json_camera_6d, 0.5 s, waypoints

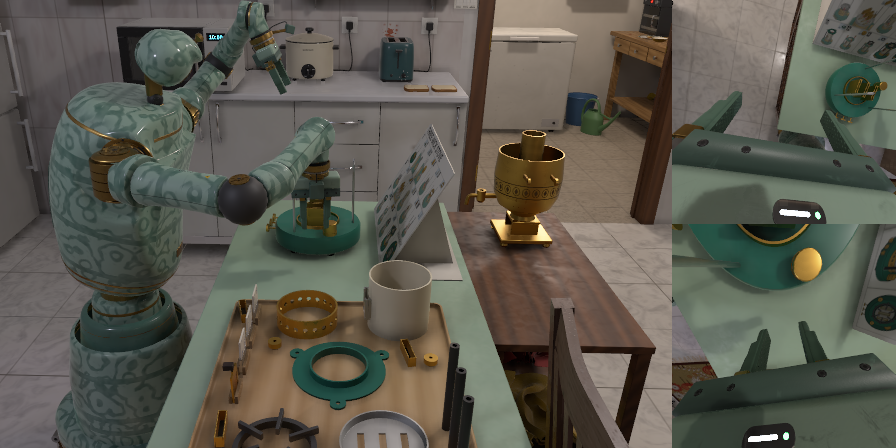R -49 -3 1449, -1 91 41, 99 -5 13, 41. L -149 -401 1779, 42 84 36, -3 41 -91, 110. Base. Camera 705, 1 -91 -41
{"right": {"position": [-0.049, -0.003, 1.449], "rotation": [-0.134, -0.407, 0.903, 0.991, -0.046, 0.126], "gripper": 0.041}, "left": {"position": [-0.149, -0.401, 1.779], "rotation": [0.909, -0.369, -0.193, -0.028, 0.408, -0.913], "gripper": 0.110}, "base": [0.000, 0.000, 0.000]}

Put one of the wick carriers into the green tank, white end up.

{"right": {"position": [-0.072, 0.019, 1.405], "rotation": [-0.743, -0.276, 0.610, 0.670, -0.294, 0.682], "gripper": 0.041}, "left": {"position": [-0.149, -0.401, 1.779], "rotation": [0.909, -0.369, -0.193, -0.027, 0.409, -0.912], "gripper": 0.110}, "base": [0.000, 0.000, 0.000]}
